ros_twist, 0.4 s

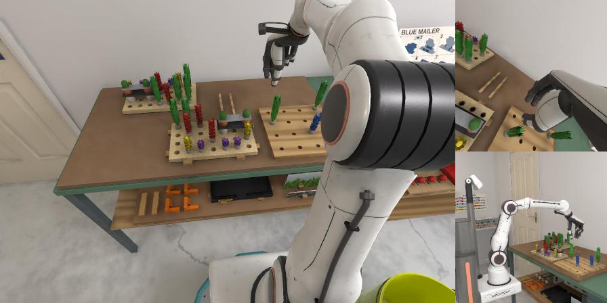R 699 -81 222, 0 1 -100, 100 1 0, 30, tips 21 41 177, 34 92 178, 9 92 178, -14 57 94, -30 56 84. Base. Camera 19 148 629, 65 -7 -76, -10 -100 0

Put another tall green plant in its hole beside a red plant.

twist: {linear: {x: 0.031, y: -0.246, z: 0.008}, angular: {x: 0.00, y: 0.00, z: 0.00}}
gripper: {position: 0.030}
thumb: {thumb_x: 0.000, thumb_y: 0.000, thumb_z: 0.000}
index: {index_x: 0.000, index_y: 0.000, index_z: 0.000}
middle: {middle_x: 0.000, middle_y: 0.000, middle_z: 0.000}
ring: {ring_x: 0.000, ring_y: 0.000, ring_z: 0.000}
little: {little_x: 0.000, little_y: 0.000, little_z: 0.000}
cmd_vel: {linear: {x: 0.000, y: 0.000}, angular: {z: 0.000}}
